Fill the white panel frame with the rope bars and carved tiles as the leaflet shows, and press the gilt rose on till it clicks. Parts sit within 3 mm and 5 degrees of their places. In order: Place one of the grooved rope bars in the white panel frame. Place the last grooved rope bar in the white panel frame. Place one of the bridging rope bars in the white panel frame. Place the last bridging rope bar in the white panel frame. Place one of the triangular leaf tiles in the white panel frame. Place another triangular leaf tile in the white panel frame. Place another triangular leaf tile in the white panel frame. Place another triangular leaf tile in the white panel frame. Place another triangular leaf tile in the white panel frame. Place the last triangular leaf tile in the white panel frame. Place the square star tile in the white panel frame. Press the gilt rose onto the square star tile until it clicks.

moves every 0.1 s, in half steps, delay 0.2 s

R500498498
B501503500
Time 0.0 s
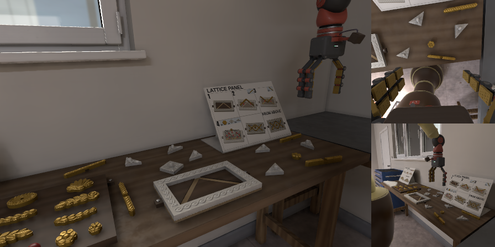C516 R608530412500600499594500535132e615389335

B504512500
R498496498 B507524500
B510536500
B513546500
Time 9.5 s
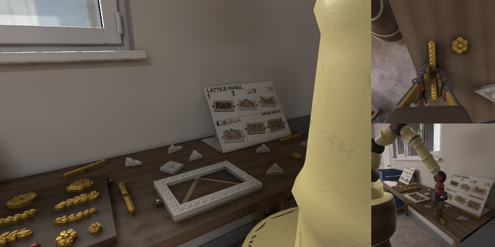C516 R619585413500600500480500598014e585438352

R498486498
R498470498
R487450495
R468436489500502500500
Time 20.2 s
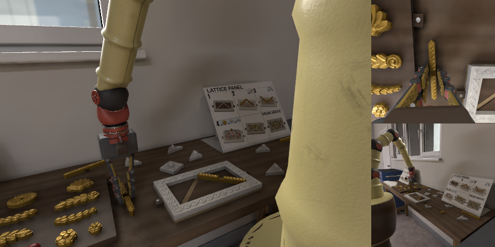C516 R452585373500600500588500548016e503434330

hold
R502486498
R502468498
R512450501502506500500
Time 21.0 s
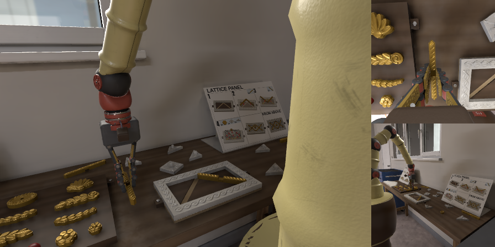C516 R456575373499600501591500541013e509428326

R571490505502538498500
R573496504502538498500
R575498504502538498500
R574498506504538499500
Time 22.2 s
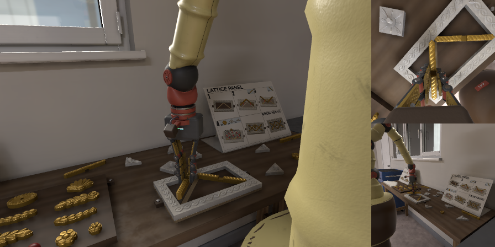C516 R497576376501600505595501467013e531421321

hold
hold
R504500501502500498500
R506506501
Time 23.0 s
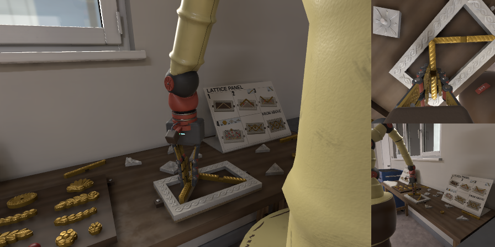C516 R498579377503600506594500467013e529422324

R501502496496500501500
R502504498493500503500
R502508498493500503500
R504510499
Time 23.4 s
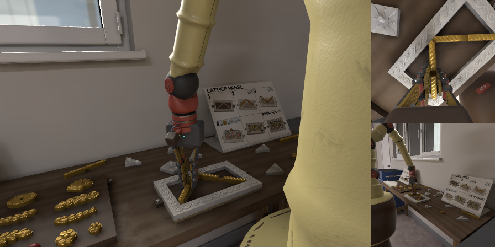C516 R498580376502600504594499467013e528422325

R504512499498500502500
R502510500
R502506500498500500500
R504502501498500500500
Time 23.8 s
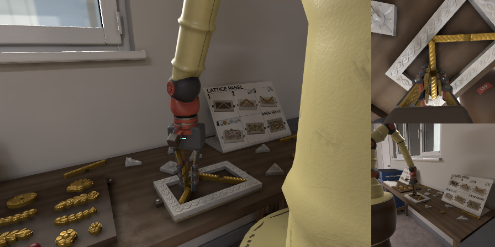C516 R498583376501600502594500467013e528424328

hold
hold
R502496498500500500500
hold
hold
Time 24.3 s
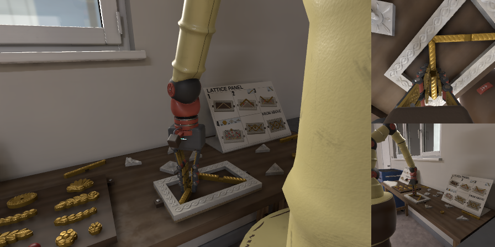C516 R498583376501600500594499467013e527425329

hold
R502498500500500500516
hold
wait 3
R502496498
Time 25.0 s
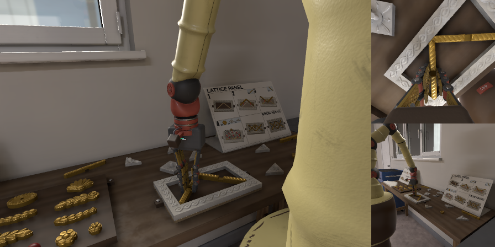C516 R498583377501600500594499467019e527425330

hold
R502482498
R498464500502500500500
R478452507502502500500
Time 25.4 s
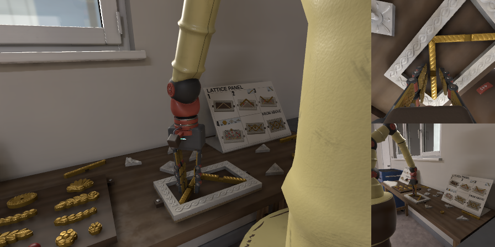C516 R498583377501600500594499467030e527425330

R451450518500504502500
R422464530498508502500
R404482536498512502500
R395496539500514500500
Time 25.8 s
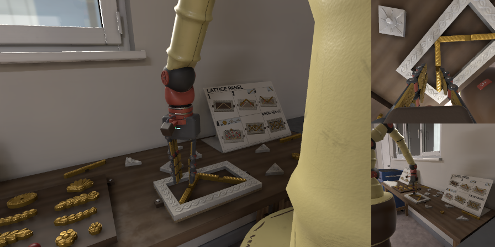C516 R493575378500600501594500465030e528422325

R396500537500514502500
R396498537500514502500
R398498537502514502500
R395500539502514502500
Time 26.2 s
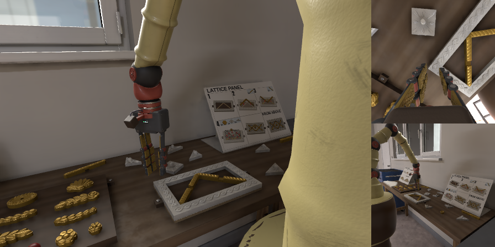C516 R471573387501600500590499457030e517427332

R395502539499514504500
R395500539499514504500
R397500539502514502500
R397498539502514502500
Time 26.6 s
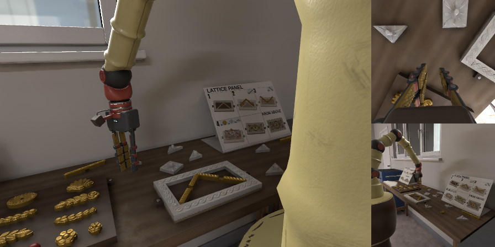C516 R448574395501600500585499447030e503435339

R398500537502514502500
R398500537502514502500
R397500539502514502500
R397500539502514502500
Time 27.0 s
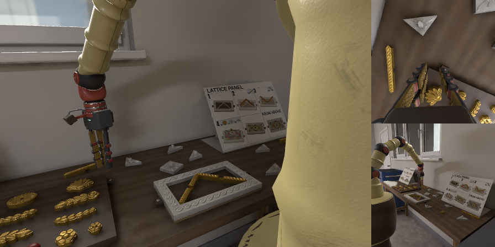C516 R425575404501600500579499439030e490446345

R400502538502512502500
R420502530501508504500
R445504519501504504500
R474500509
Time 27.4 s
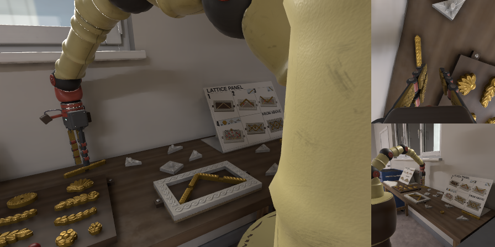C516 R402576412501600500572499431030e477463351

R493496503
hold
hold
R504498499500500500500
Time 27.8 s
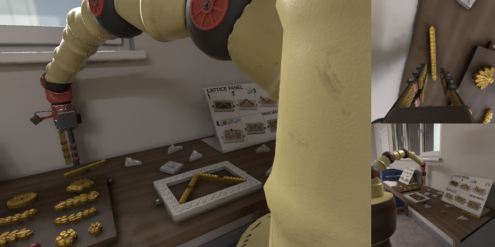C516 R394577415500600500571500430030e473471353

hold
R502500498
R504506499
R506516499
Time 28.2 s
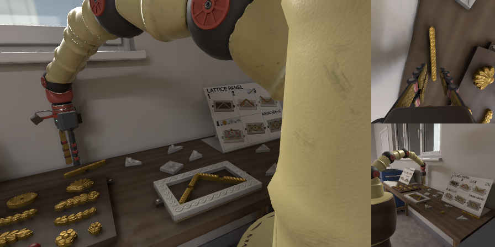C516 R394577415500600500571500430030e473471353

R506528499
R504532499
R504526499
R502514498
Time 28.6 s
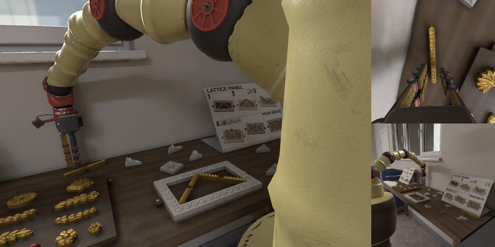C516 R395581415500600500571500430030e472473354

hold
hold
hold
hold
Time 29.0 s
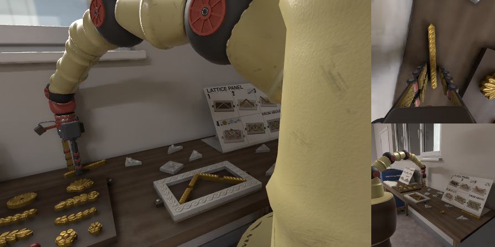C516 R395586415500600500571500430030e472475354

R504498499500500500470
hold
R502496498
hold
hold
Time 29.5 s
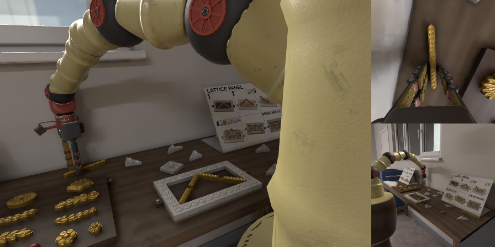C516 R395586415500600500571500430030e472475354

hold
hold
hold
hold
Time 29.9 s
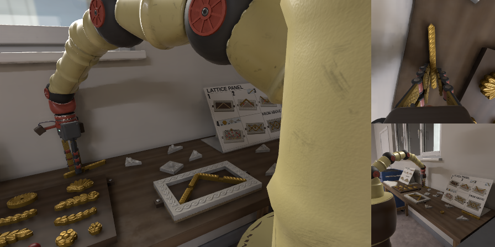C516 R395586415500600500571500430014e471475354

hold
R504488499
R504470499
R511454494500502500500
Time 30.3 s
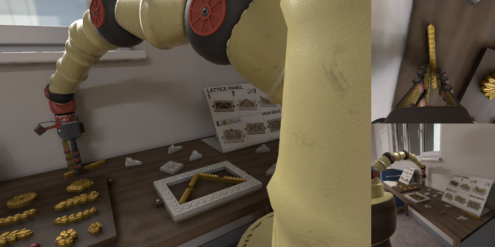C516 R395586415500600500571500430013e471475354

R530450486500504500500
R556456477500512500500
R583468469500524500500
R598480462500532500500
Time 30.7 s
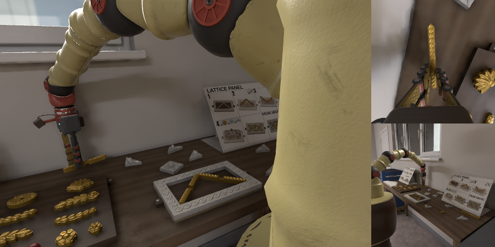C516 R399578414500600500569500428013e477464351

R605490459498536500500
R605492461498538498500
R605494461498538498500
R603492461498538498500
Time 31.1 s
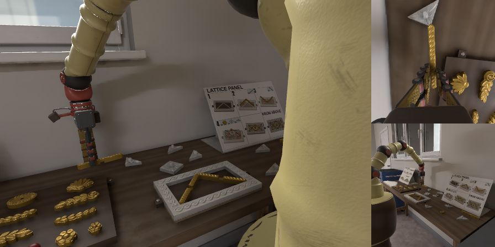C516 R416574407499600501553501415013e487451347

R605492461498538498500
R605492461498538498500
R605494459498538500500
R603492461498538498500
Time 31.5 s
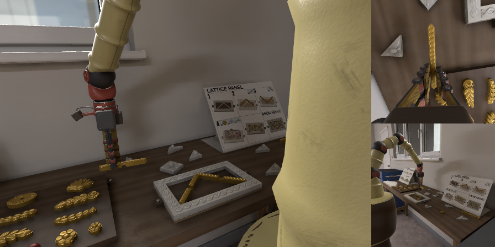C516 R438574399499600501527501404013e499438341

R603492461499538496500
R603494461499536494500
R603494461499536494500
R603498461498536491500
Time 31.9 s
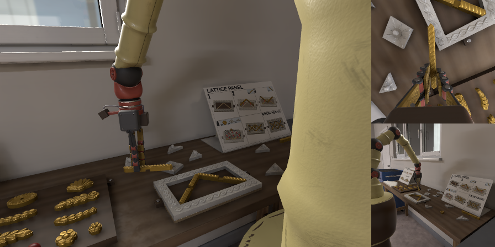C516 R461573390500600500499500400013e512429334

R600504462498534489500
R587514468498526491500
R560524480497514493500
R531524490
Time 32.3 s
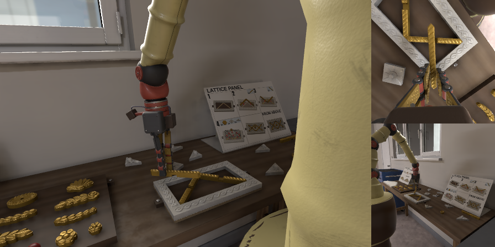C516 R482573382504600499473500404013e522424328

R511514496
R505502497500500498500
hold
hold
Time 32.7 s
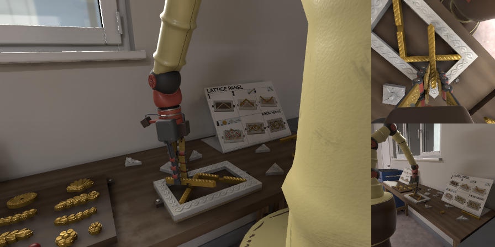C516 R490578379507600497467500406013e523425329

R502500498
R502506498
R502508498
R502506500
